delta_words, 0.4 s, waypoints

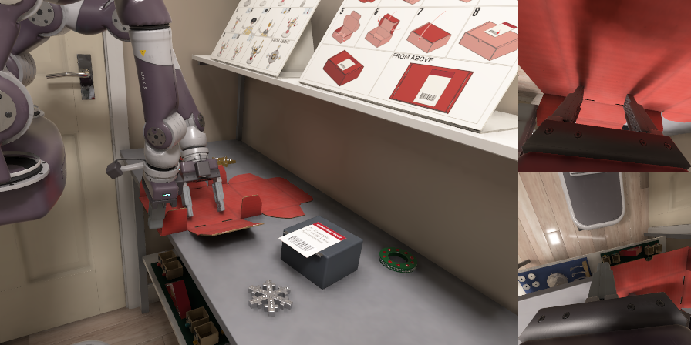R -199 413 702, -16 98 14, -47 -20 86, 0. L -106 434 812, 25 85 -46, 87 0 49, 72. Base. Camera 454, 3 37 93, 100 -7 0

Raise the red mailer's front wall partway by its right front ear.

R right 18 up 14 away 10 tipaway 0 L left 2 down 9 near 1 tipaway 0 open 1 B500500500
